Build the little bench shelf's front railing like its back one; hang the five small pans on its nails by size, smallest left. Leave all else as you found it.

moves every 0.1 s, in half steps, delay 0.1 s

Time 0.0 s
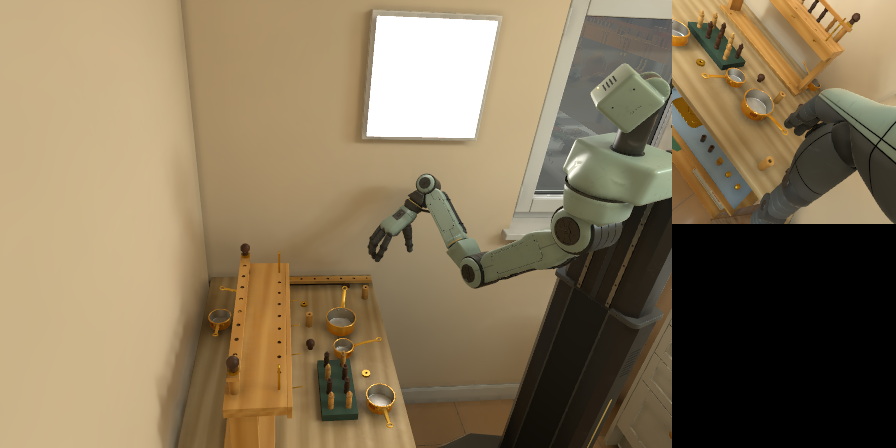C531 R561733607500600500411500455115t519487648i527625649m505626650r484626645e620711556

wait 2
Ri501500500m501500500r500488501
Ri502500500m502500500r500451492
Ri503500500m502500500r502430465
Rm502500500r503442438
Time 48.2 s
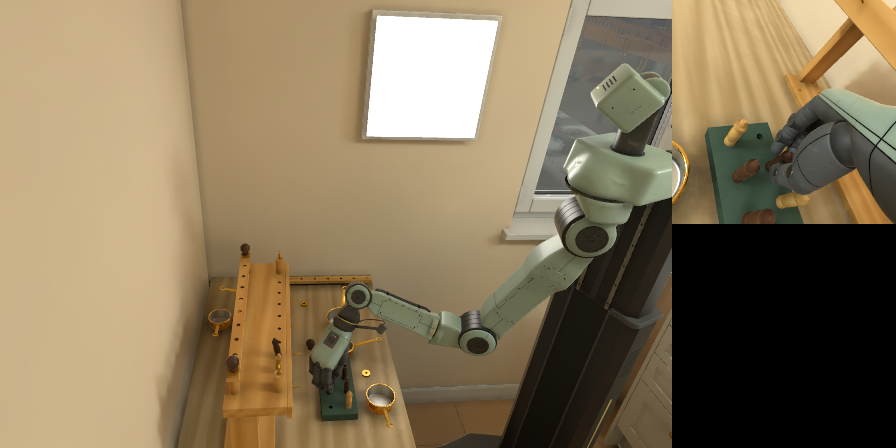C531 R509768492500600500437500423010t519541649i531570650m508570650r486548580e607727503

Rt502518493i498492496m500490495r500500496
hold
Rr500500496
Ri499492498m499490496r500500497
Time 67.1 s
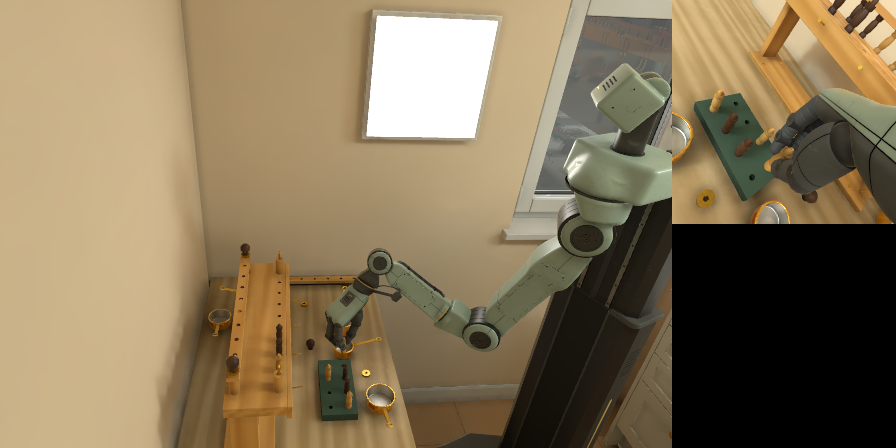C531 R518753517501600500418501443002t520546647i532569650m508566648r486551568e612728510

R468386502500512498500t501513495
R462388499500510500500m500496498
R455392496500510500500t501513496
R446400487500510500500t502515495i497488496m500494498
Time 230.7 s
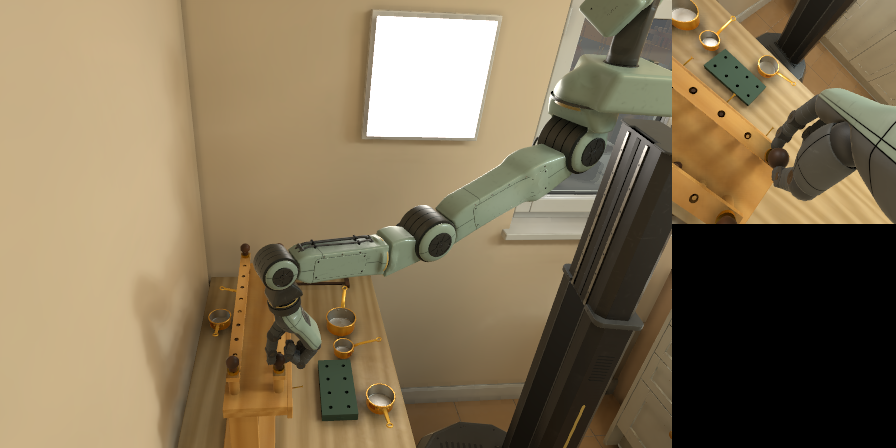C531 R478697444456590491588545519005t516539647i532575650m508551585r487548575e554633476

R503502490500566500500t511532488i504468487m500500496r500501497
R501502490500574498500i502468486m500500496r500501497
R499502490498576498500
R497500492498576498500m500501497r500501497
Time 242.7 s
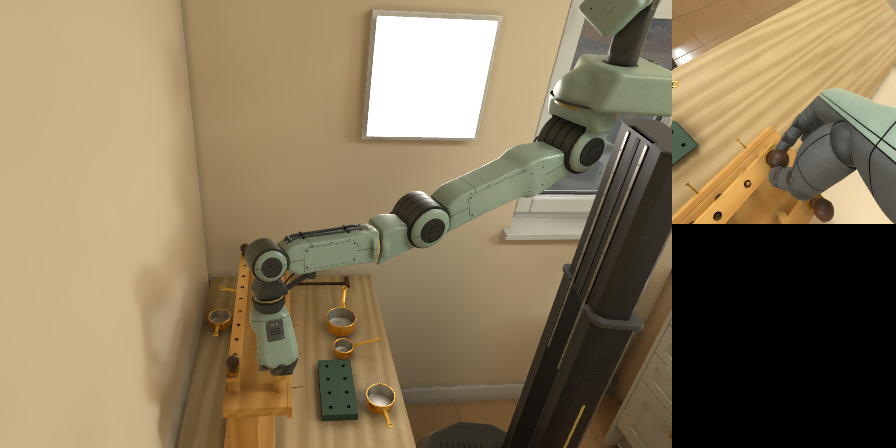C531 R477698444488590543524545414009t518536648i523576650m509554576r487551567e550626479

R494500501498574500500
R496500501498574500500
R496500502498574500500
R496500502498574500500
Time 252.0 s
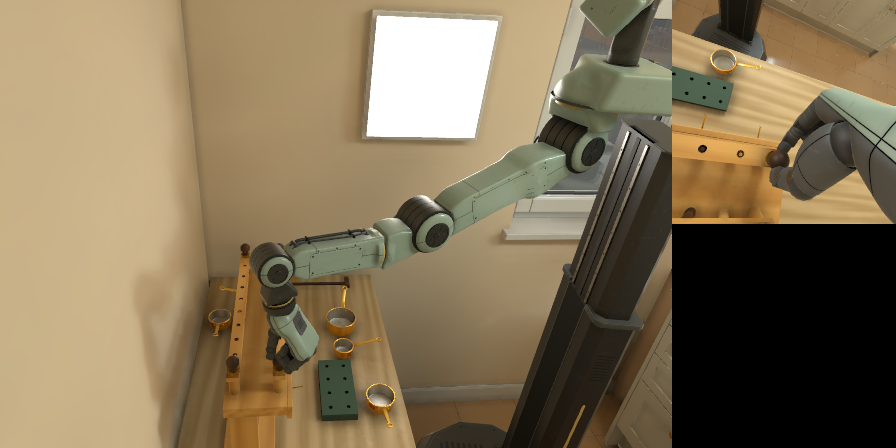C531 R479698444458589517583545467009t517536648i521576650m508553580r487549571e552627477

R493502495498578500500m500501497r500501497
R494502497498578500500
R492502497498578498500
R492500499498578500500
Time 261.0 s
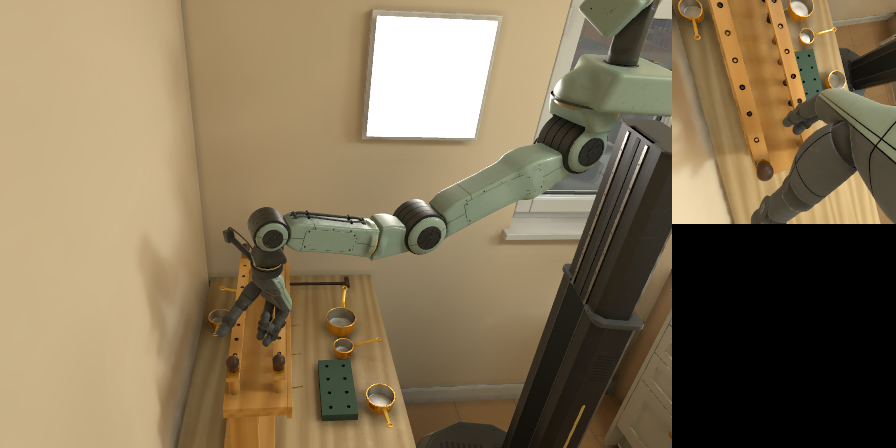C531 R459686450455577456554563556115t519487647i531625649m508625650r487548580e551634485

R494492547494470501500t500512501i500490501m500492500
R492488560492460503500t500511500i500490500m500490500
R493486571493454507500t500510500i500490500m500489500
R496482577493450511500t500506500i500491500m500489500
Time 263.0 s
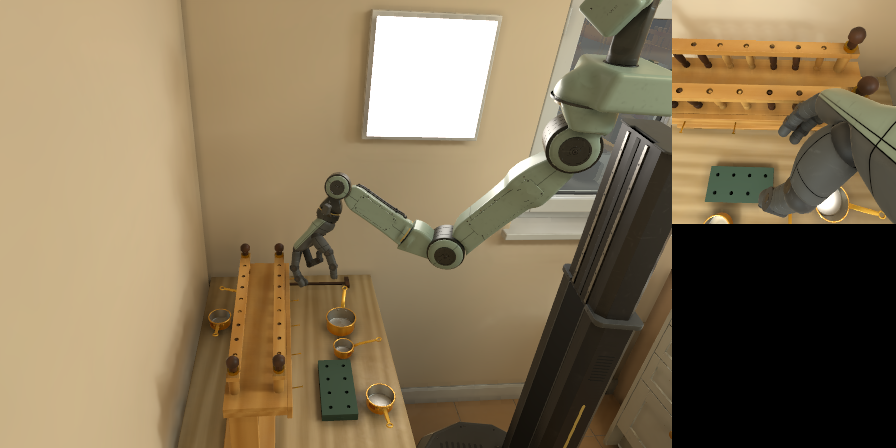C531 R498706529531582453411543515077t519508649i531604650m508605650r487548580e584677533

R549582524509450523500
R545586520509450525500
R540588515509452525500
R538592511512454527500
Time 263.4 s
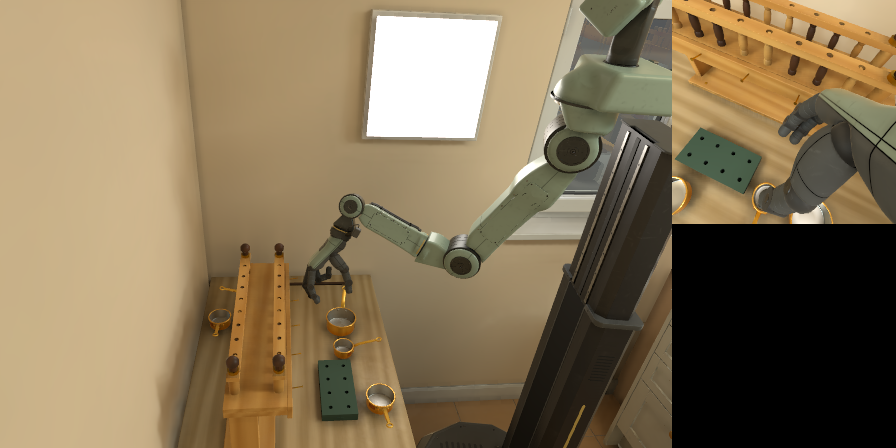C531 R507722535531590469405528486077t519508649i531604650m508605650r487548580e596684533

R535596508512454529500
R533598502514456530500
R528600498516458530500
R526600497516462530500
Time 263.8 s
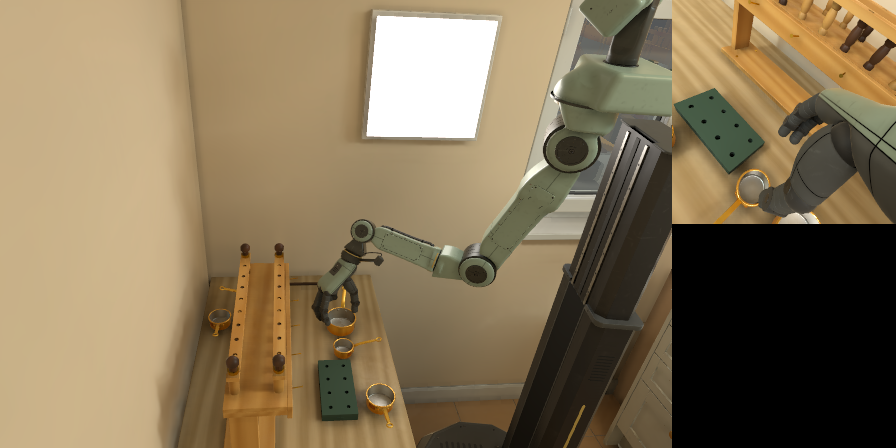C531 R514744537518597486411510455077t519508649i531604650m508605650r487548580e608689531

R520590497514470526500
R514576498511478519500
R508556499507488511500
R502538498
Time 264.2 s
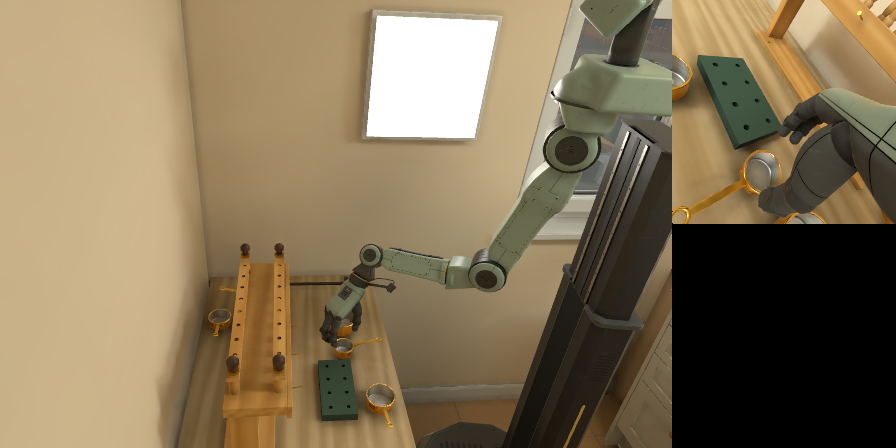C531 R518764537502600499423500436077t519508649i531604650m508605650r487548580e615691528

R500518498
R500504500
hold
hold
R500510500
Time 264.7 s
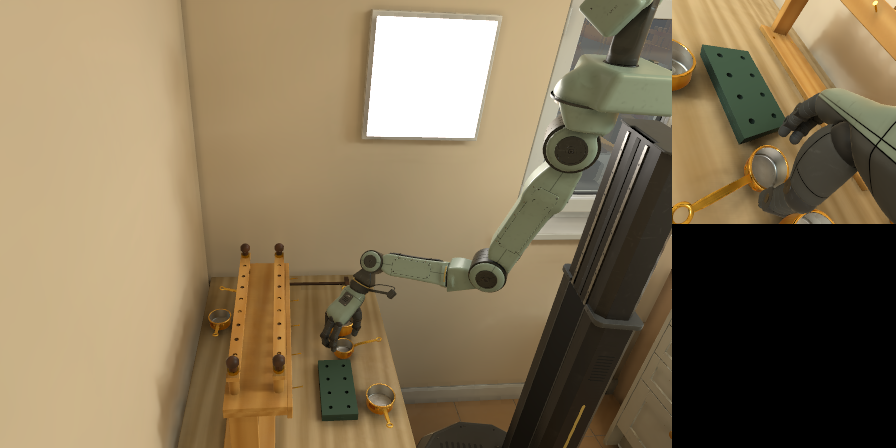C531 R518769537500600500424500435077t519508649i531604650m508605650r487548580e615691528

R502524500
R502530500500502500500
R500528500t500502500i500499500m500498500
R500524500t500506500i500495500m500495500
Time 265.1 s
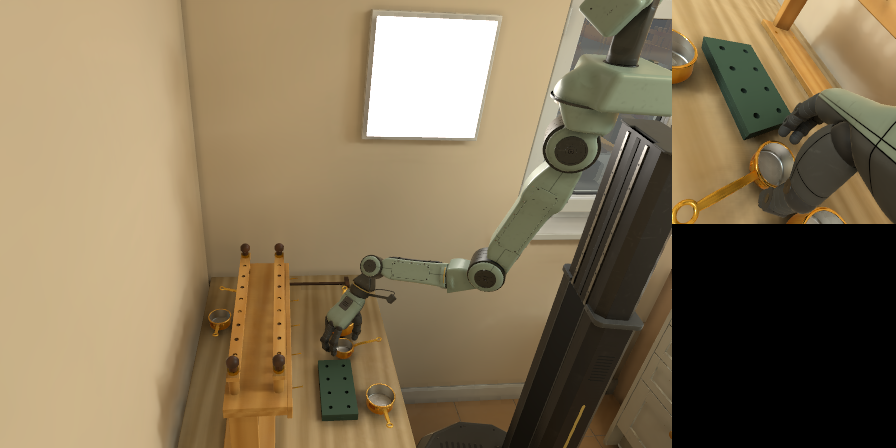C531 R518774537500600500424500435077t519508649i531604650m508605650r487548580e614691528

R500520500m500495500
R502512500t500505500i500495500m500495500
Rt500504500i500495500m500495500
Rt500504500i500495500m500495500
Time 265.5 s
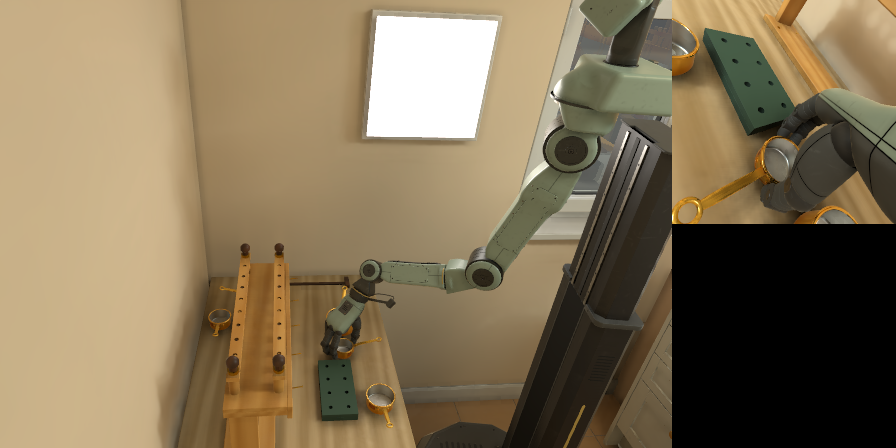C531 R518778537500600500424500435065t520514649i531598650m508598650r487548580e613691529

R500500500t500504500i500495500m500495500
Rt500504500i500495500m500495500
Rt500504500i500495500m500495500
Rt500499500i500499500m500495500
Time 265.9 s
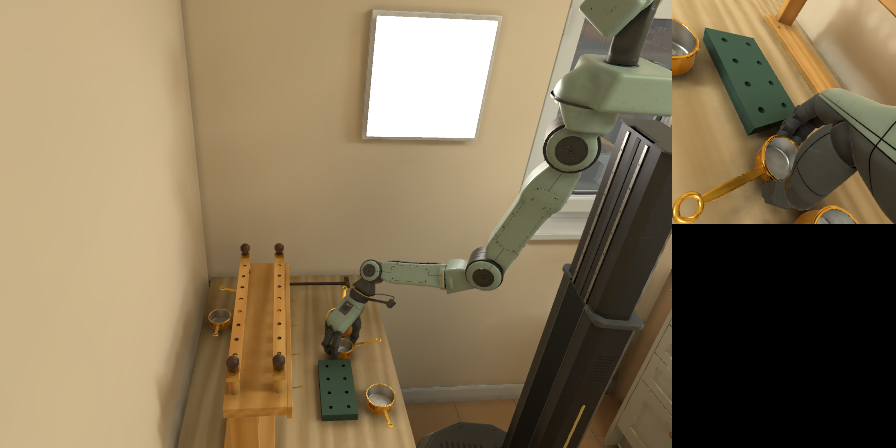C531 R519778537500600500424500435056t519518649i531593650m508593650r487548580e613691529

Rt501512499i499495499m500495499r500500499
Rt502526495i499488498m500490497r500500496
Rt503537491i499483497m500485495
Rr500500496
Rt502536491i498480496m499482494r500500497
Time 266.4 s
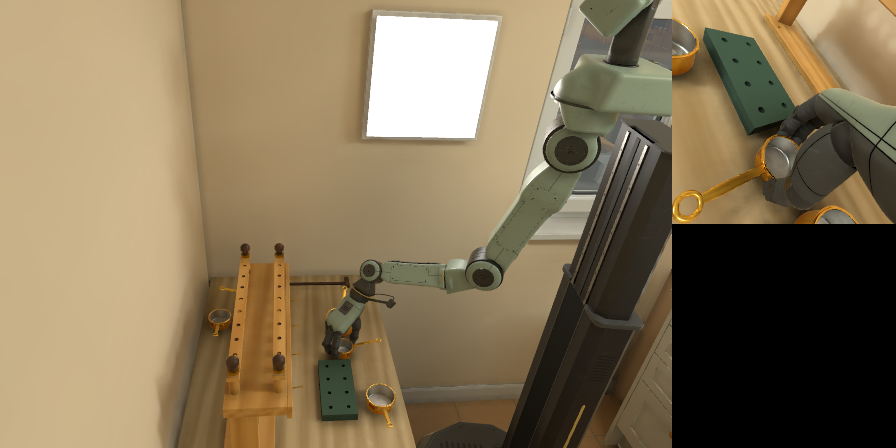C531 R518778537500600500424500435051t520521648i531591650m508591650r487548576e613691529

R500496500r500500497
R500480500t503536491r500501497
R500460498500498500500
R497442492506490501500m500483495r500501497
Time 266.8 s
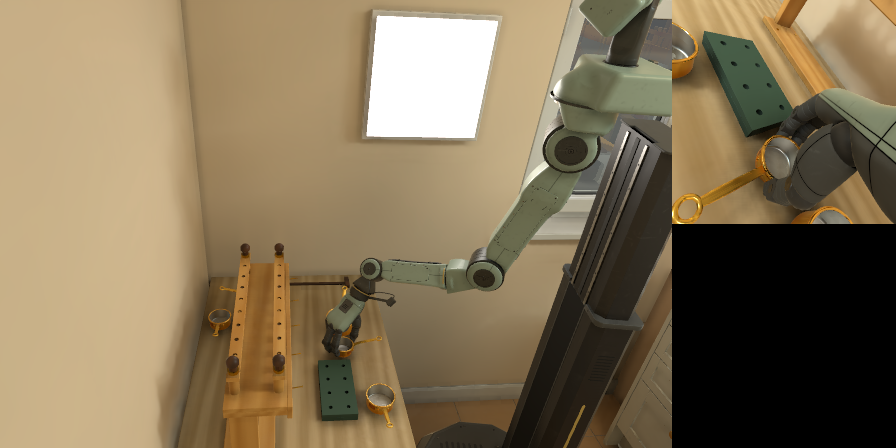C531 R518775537500600500424500435050t519520649i531590650m507590649r487549572e613691529

R494430485514478502500
R493432475522464501500r500501497
R489442465527456503500
R487450461529452502500
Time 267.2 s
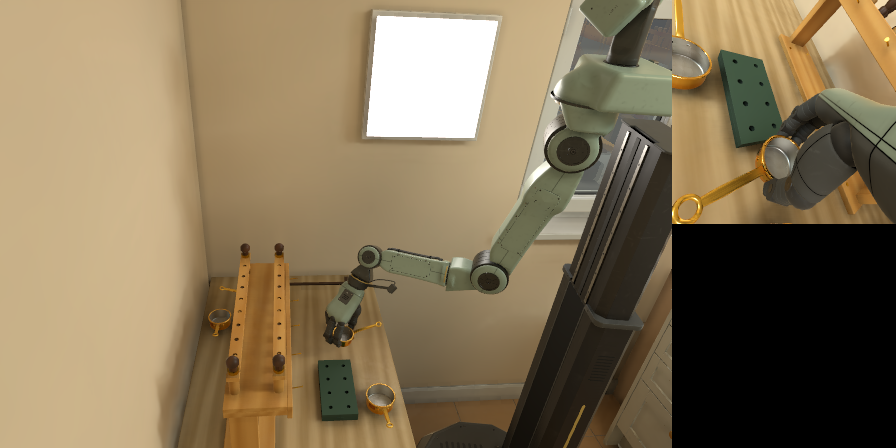C531 R517762534497599510435506424050t519520649i531590650m508590649r487550569e615692526

R489456459531450502500r500501499
R490460457531450502500
R490464453530450500500
R489470449530450498500
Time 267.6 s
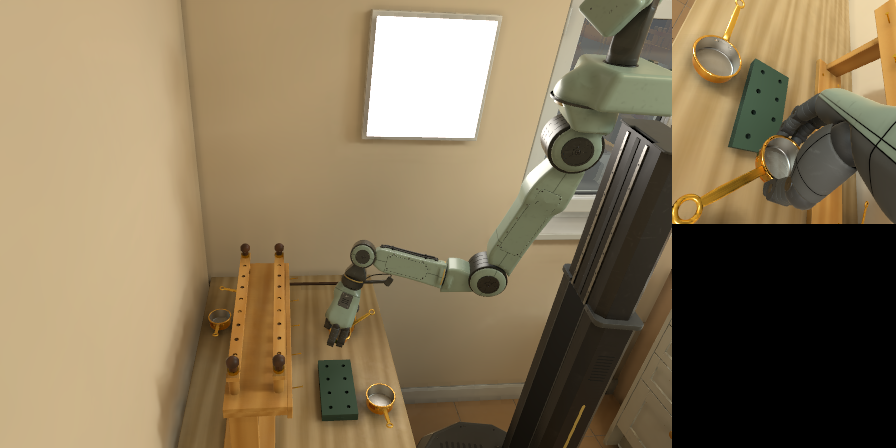C531 R515752526487594531467525409050t519520649i531590650m508590649r487551568e612691523

R491476447530450498500
R491484443530452498500
R492490440532454498500
R494500440532452500500
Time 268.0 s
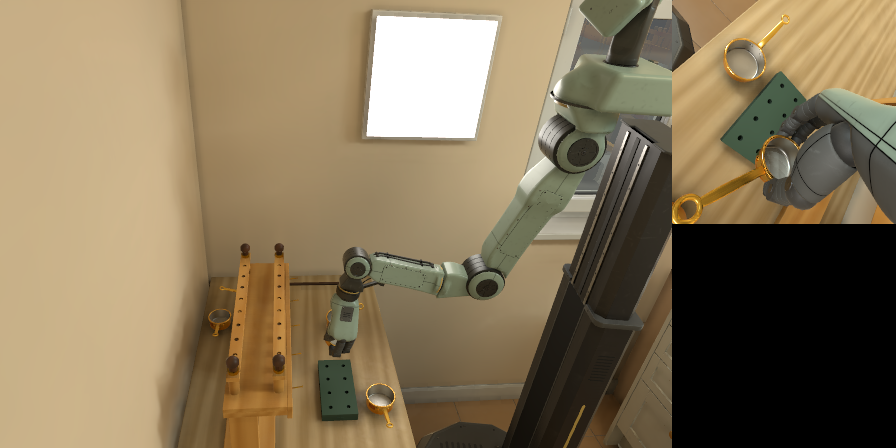C531 R512746515473585545503547412050t519520649i531590650m508590649r487551567e607690517

R492506440530452500500
R493512442530452500500
R493514444531452502500
R493516446531452504500
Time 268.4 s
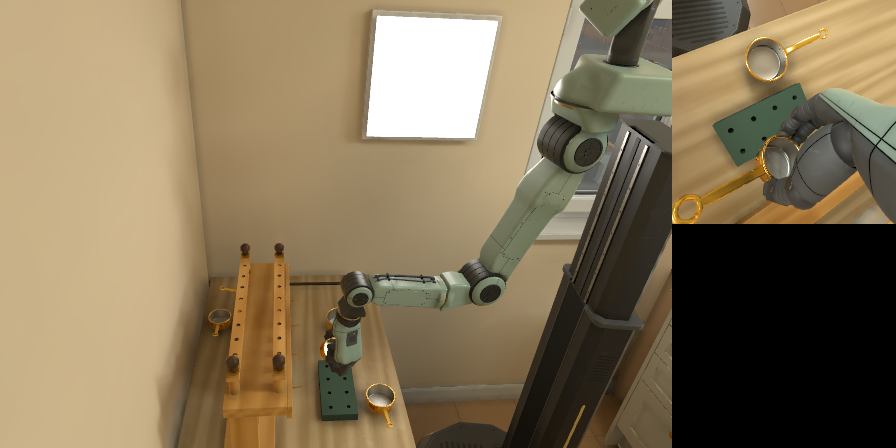C531 R509748501453571552535569437050t519520649i531590650m508590649r487551567e604688510

R491514447529452504500t505537490
R491514447529450504500
R493512446529450502500
R493510446529450502500
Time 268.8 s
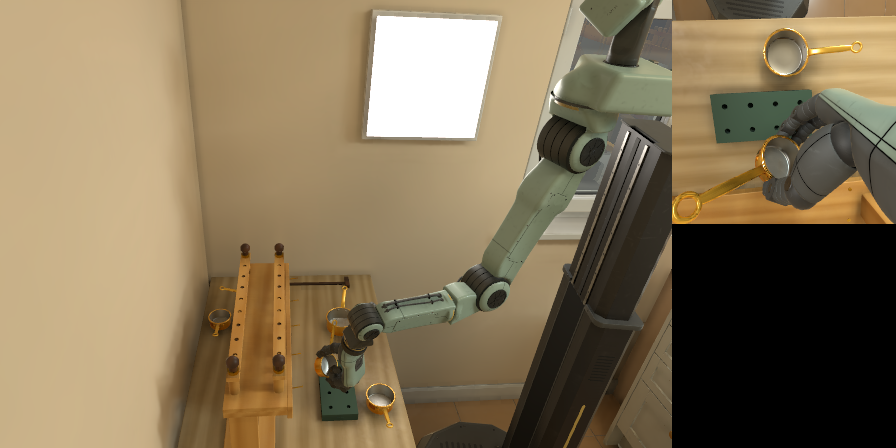C531 R506750488432558545551581472050t520520649i531590650m508590649r487551567e604688503

R493508444527450505500
R495506442527450505500
R496504440529450504500
R496504438529450502500
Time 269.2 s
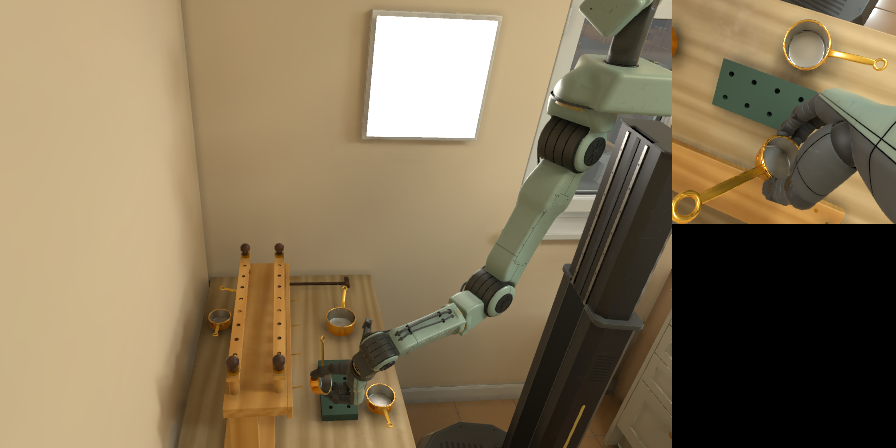C531 R504752477418549530553585505050t520521649i531590650m508590649r487551567e606687498

R498504438529450502500
R500502436529450502500
R500500437527452503500
R499500444525458503500
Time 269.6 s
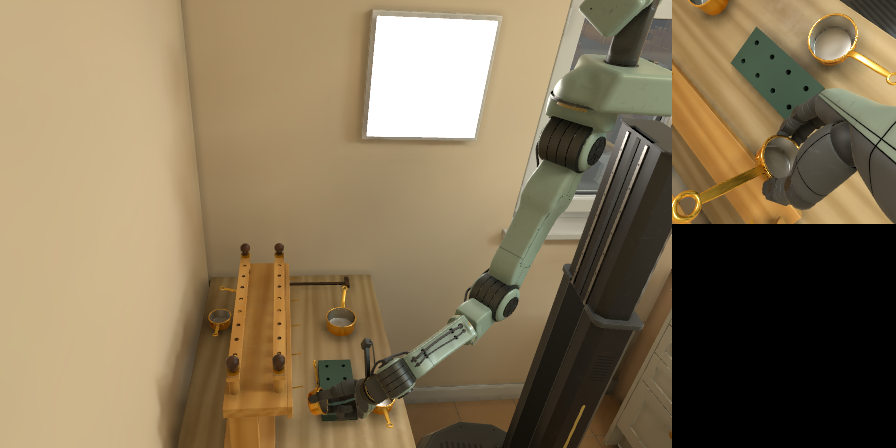C531 R502752460410543503539579547050t520521649i531590650m508590649r487551567e607687493

R496502452521466503500
R482502470510480503500
R472502487
R480502499
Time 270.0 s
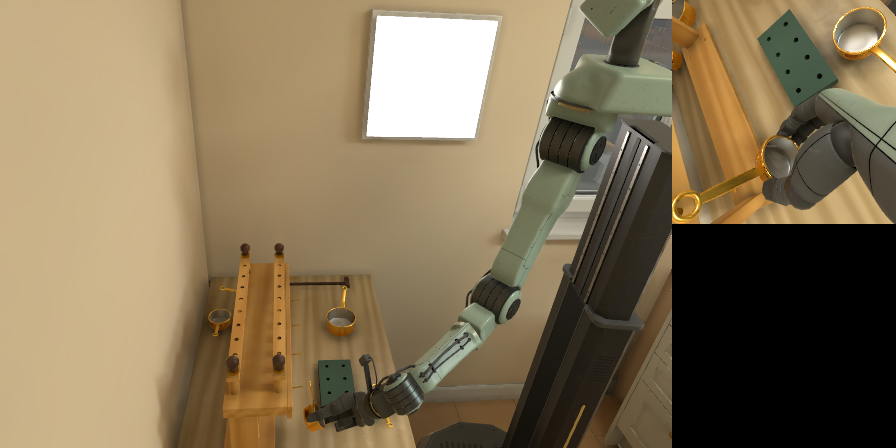C531 R501753451410541490526573564050t520521649i531590650m508590649r487551567e607685489

R494500501500500498500
hold
R502498500
hold
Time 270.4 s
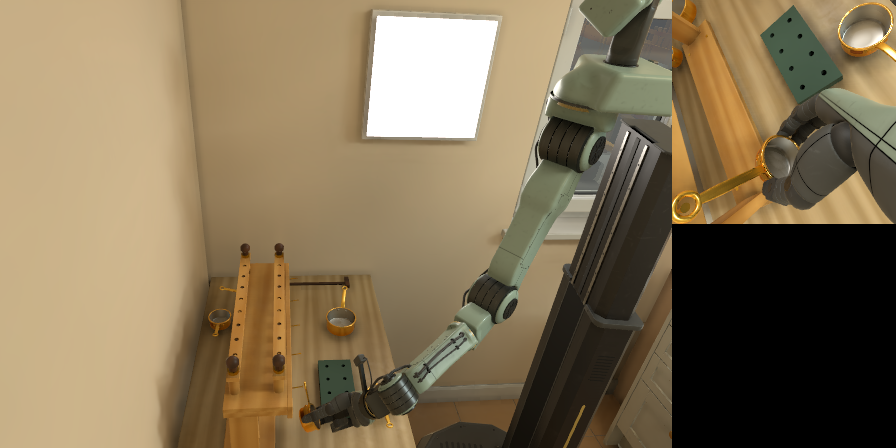C531 R498753450410542489526573564050t520521649i531590650m508590649r487551567e604684487

R494502499
R486504498
R484504498
R486502498
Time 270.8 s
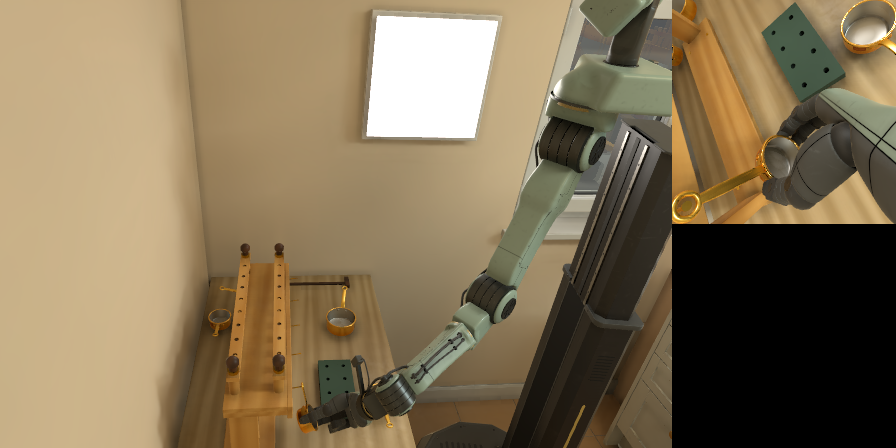C531 R496754450410542489526573564050t520521649i531590650m508590649r487551567e603683486

R486500498
R488502500
Rt503536490
R498498500
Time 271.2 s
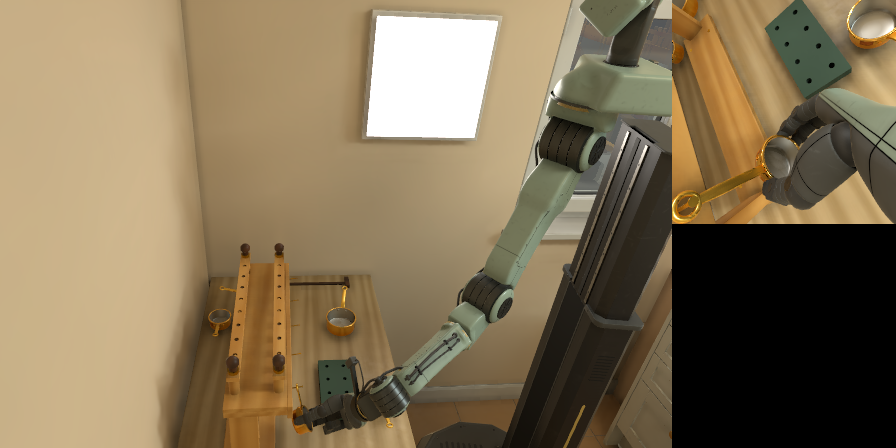C531 R493754449410542489526573563050t520521649i531590650m508590649r487551567e600681485

hold
hold
R500502500
R500506500t502528494i498485497m500487497
R500506500t501510499i499495499m500495499
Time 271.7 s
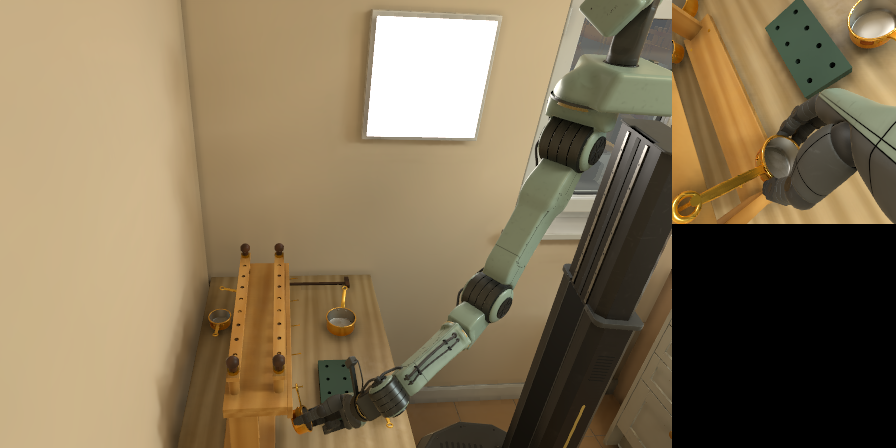C531 R493754449410542489526573563050t520521648i531590650m508590649r487551567e599681484

R500504500t500499500i500501500m500500499
Rm500501500
Ri500501500
Rt500500499m500501500
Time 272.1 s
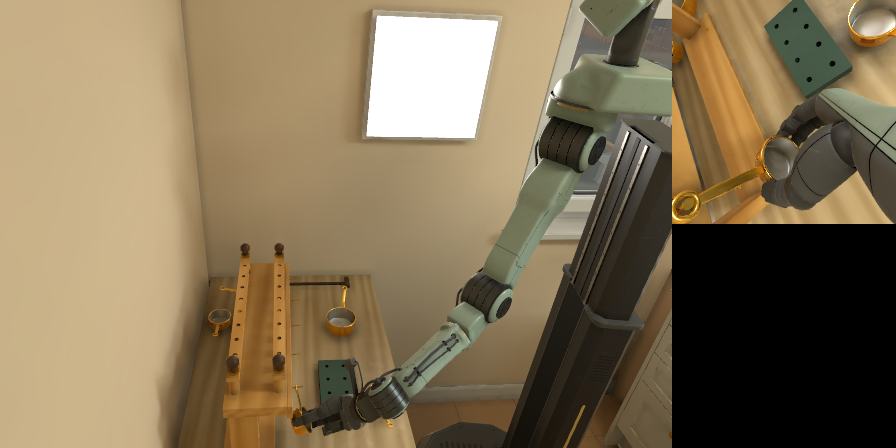C531 R493755449410542489526573563054t520518649i531592650m508591649r487551567e599680484

Rt500498500i500503500m500503500
Rt500494500i500507500m500507500r500499503
Rt500491500i500509500m500509500r500497507
Rt500494500r500497508
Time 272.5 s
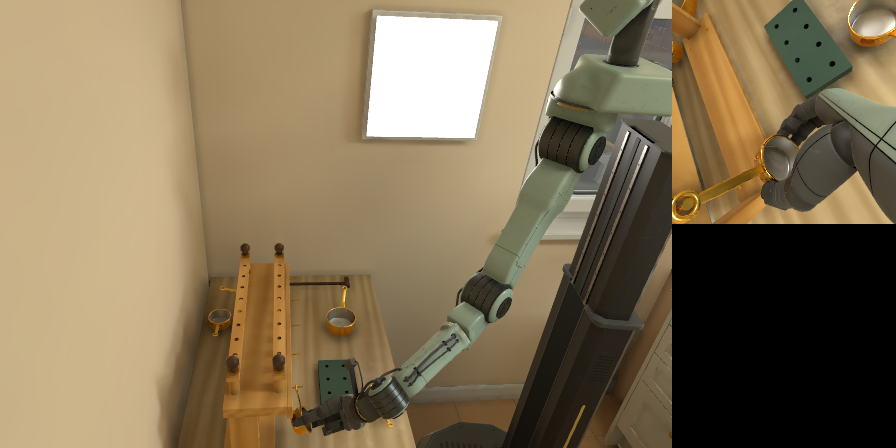C531 R493755449410542489526573563061t520515648i531596650m508595650r487551568e599680484

Rt500498500i499503500r500499507
Rr500500505
hold
Rr500500502
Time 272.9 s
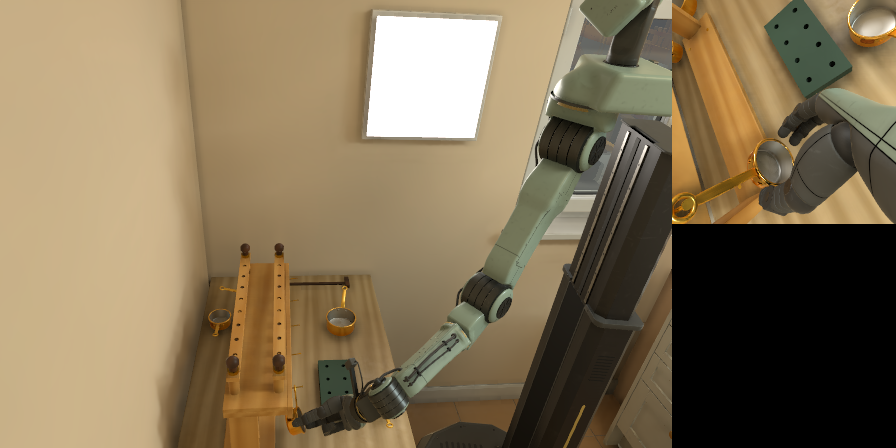C531 R493755449410542489526573563072t520510648i531602650m508602650r487548578e599680484

hold
hold
hold
hold
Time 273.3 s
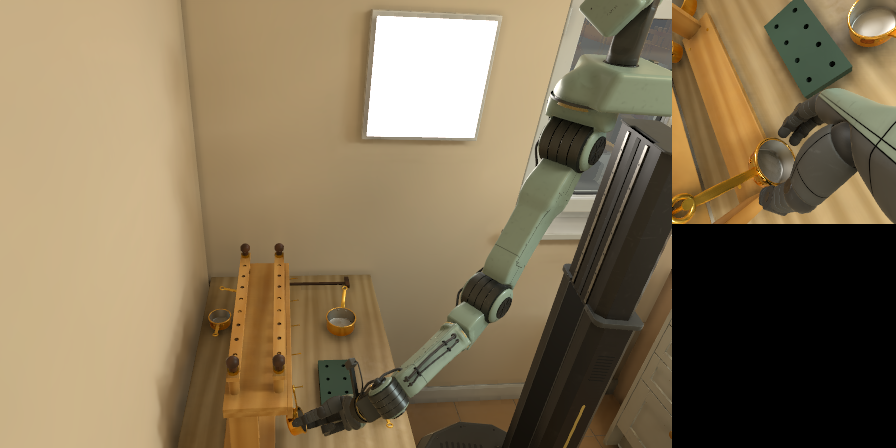C531 R493755449410542489526573563072t520510648i530602650m508602650r487548579e599680484

hold
hold
hold
hold
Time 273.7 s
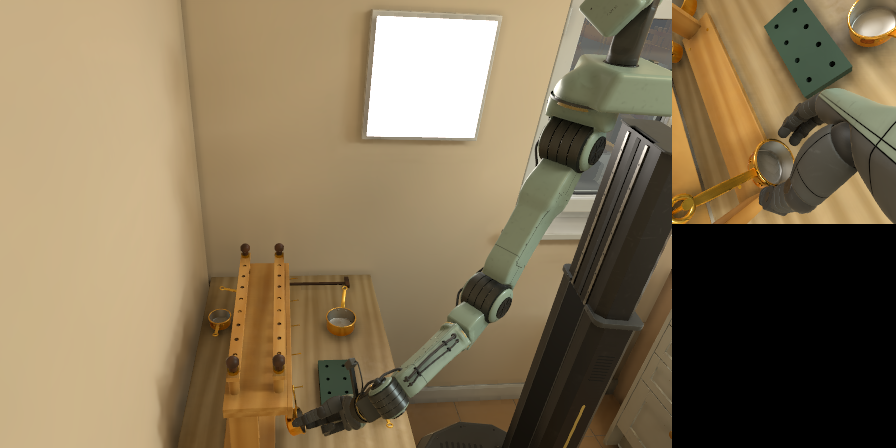C531 R493755449410542489526573563072t520510648i530602650m508602650r487548579e599680484

hold
hold
hold
hold
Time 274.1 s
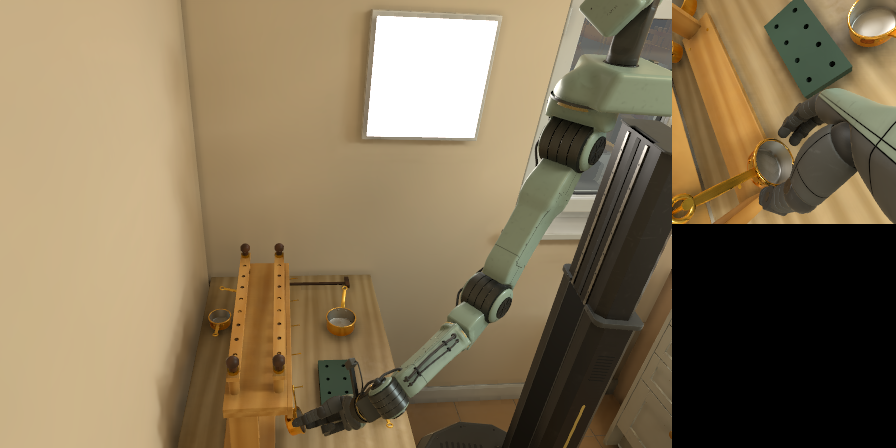C531 R493755449410542489526573563072t520510648i530602650m508602650r487548579e599680484

R516492502
R535484506
R547478508500500502500
R551472505
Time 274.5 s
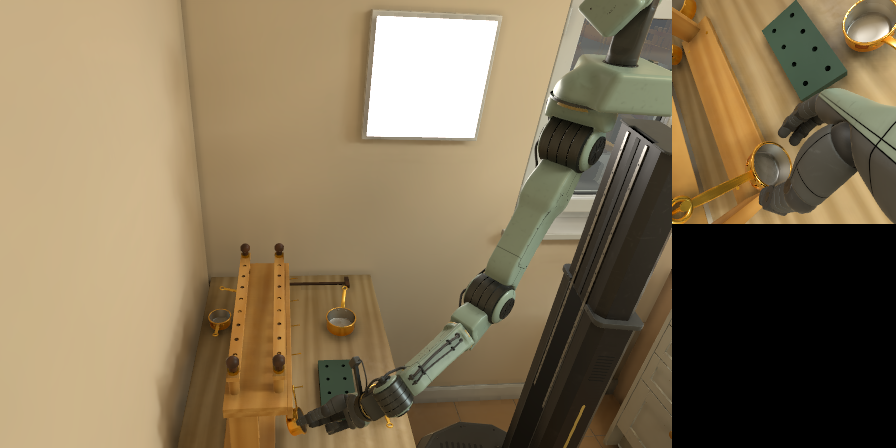C531 R497754450410542489527573564072t520510648i530602650m508602650r487548579e603683487

R548458500496506502500
R539438493488512504500
R520416481478520505500
R502400471472528506500
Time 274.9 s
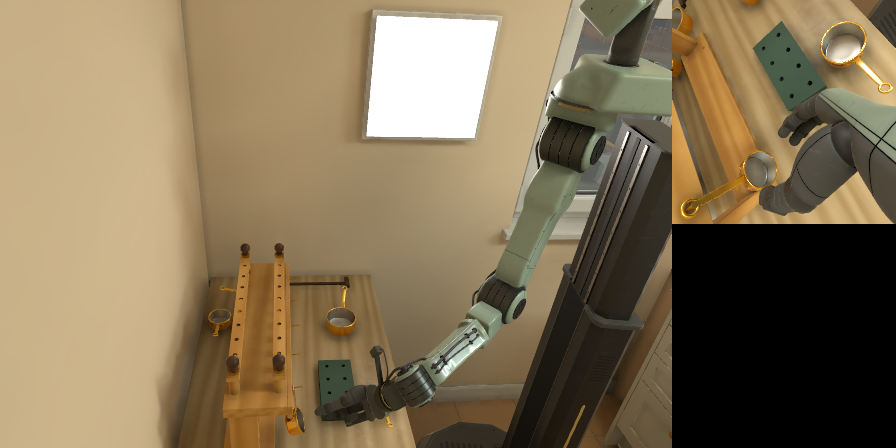C531 R506746450409541491527574561072t520510648i530602650m508602650r487548579e613688492

R487390463466534504500
R481392460462536503500
R475392459462536501500
R473390459462536499500
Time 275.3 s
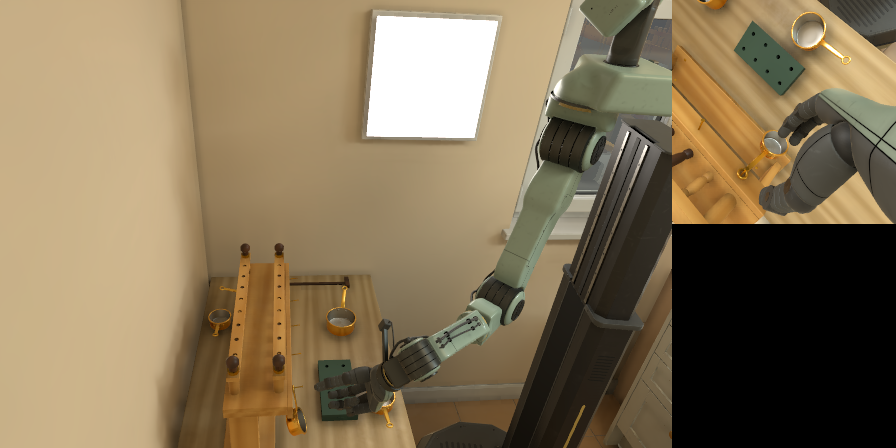C531 R506721443407537503536588531072t520510648i530602650m508602650r487548579e608685487

R471390459459536495500
R469390460457536494500
R467392462459536491500
R467392462458534489500
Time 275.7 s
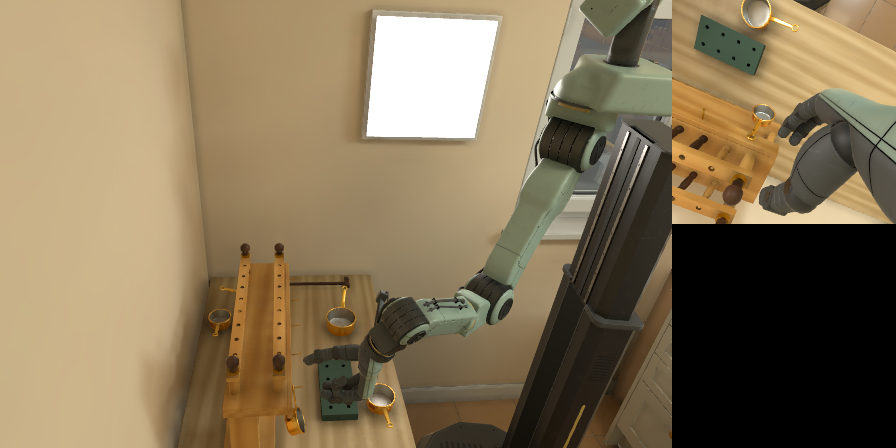C531 R500697435411543516543590492072t520510648i530602650m508602650r487548579e595676478

R465390464458530485500
R466390468459528481500
R464390472461528479500
R462388473461526477500
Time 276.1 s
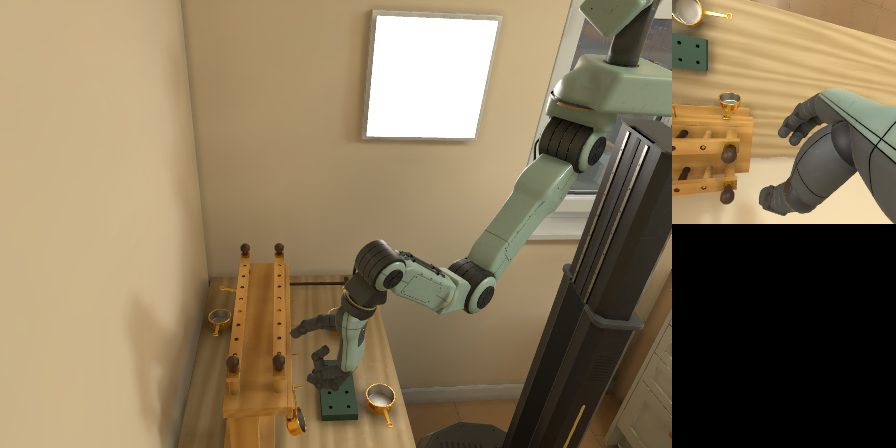C531 R493674427422559521545577454072t520510648i530602650m508602650r487548579e579661470

R460388475458522473500
R459390479458520471500
R459390481458520471500
R459390481456520473500
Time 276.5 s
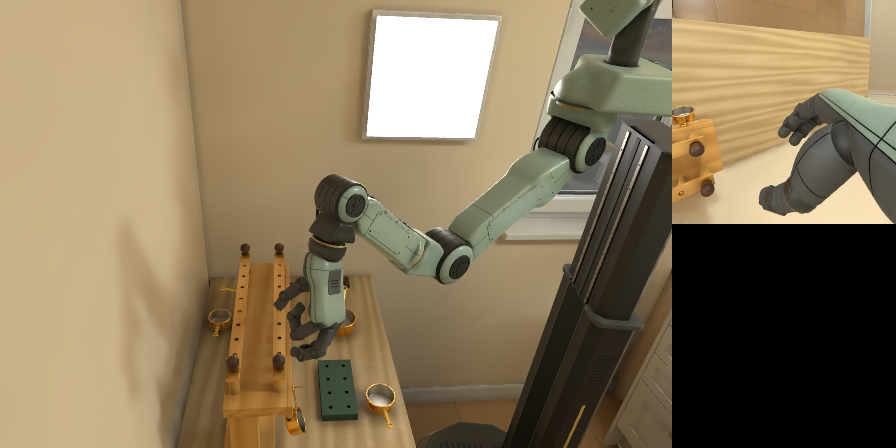C531 R486650421439578513547549426072t520510648i530602650m508602650r487548579e562639470

R461392481456518475500
R463392481457518477500
R465392478459520481500
R465392478460522485500
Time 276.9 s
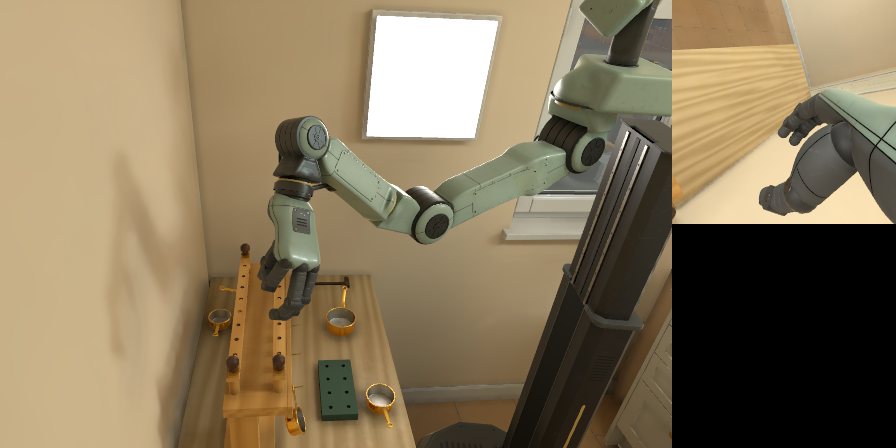C531 R478626416456590494540513409072t520510648i530602650m508602650r487548579e550618475

R469394480462522487500
R473398481464522487500
R477410481466520490500
R480424484473518493500
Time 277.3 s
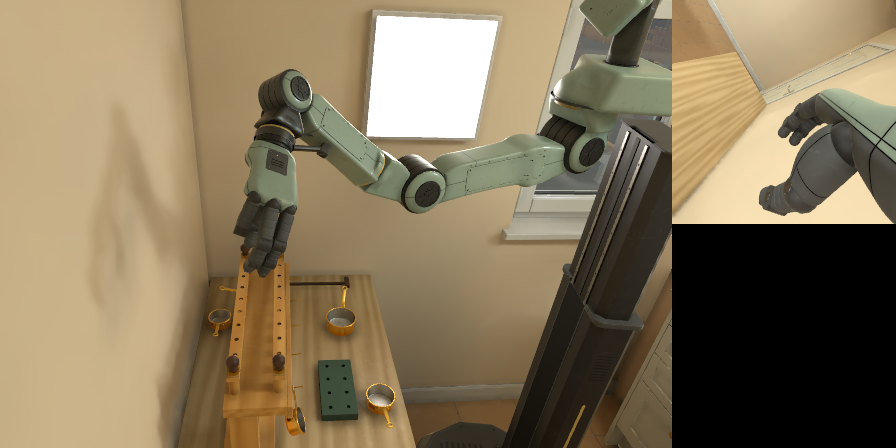C531 R473605411464591477526487405072t520510648i530602650m508602650r487548579e545604480

R484446488479514495500
R491464491483510496500
R495484495
hold
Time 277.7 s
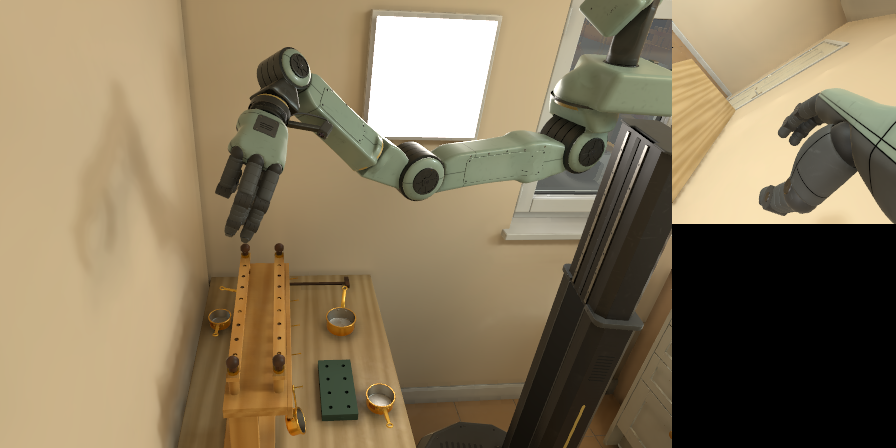C531 R469589407466587464512466407072t520510648i530602650m508602650r487548579e544599481

R498500500
hold
hold
B499500497
B497500492
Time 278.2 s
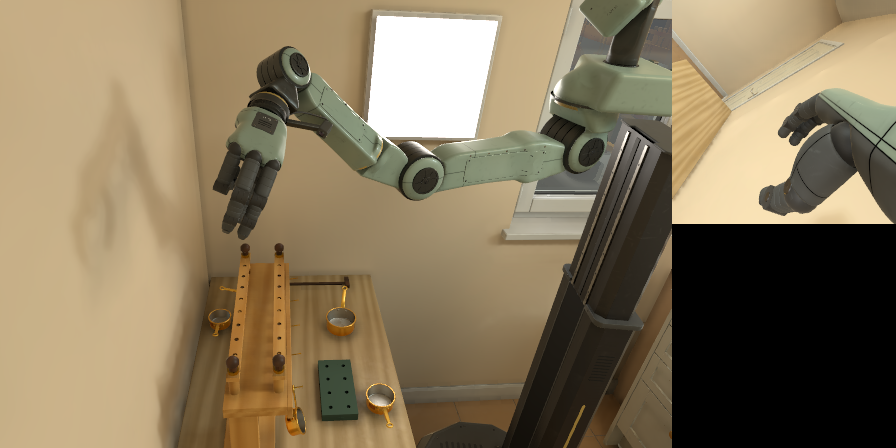C531 R468589407466587463512465407072t520510648i530602650m508602650r487548579e544599481

B495500485
B493500480
R502498504 B491500474
B489500469
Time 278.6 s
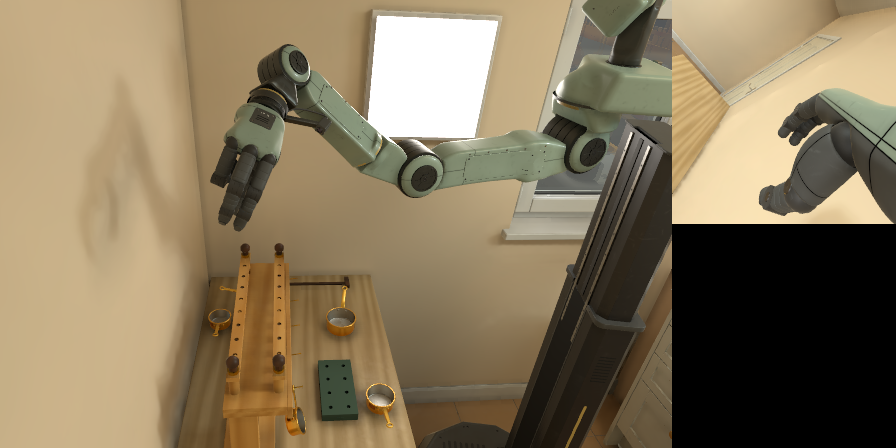C531 R466589413465587465509466407072t520510648i530602650m508602650r487548579e544599486

R501500504 B487500464
B486501460
B484501454
R500498502 B483501451
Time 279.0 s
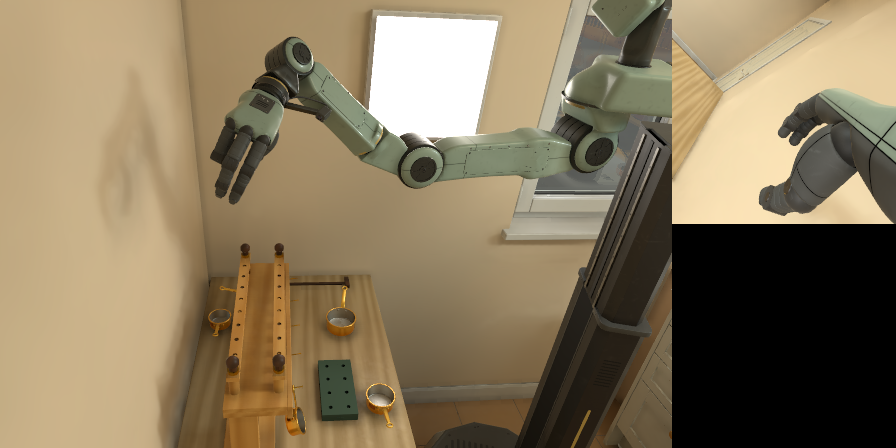C531 R461589436461587469498466406072t520510648i530602650m508602650r487548579e547599498

B481501448
B480501444
B479501440
B479501437
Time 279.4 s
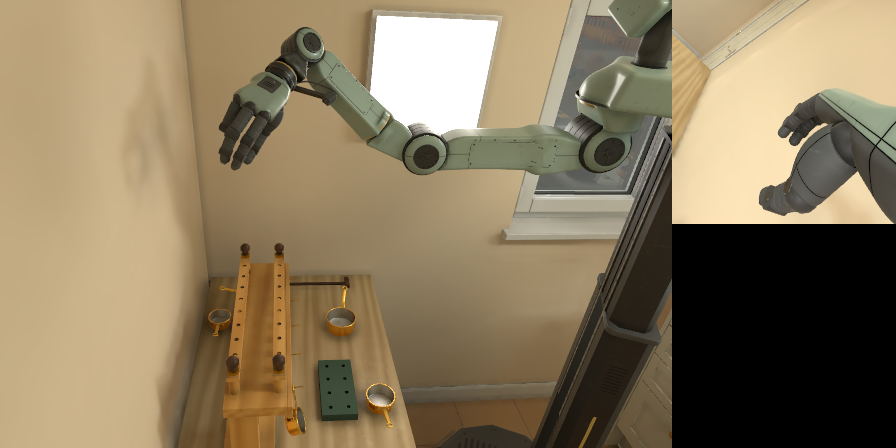C531 R459589464457587475485465407072t520510648i530602650m508602650r487548579e554599516

R500500502 B478501436
B477502434
B476502432
B476502433
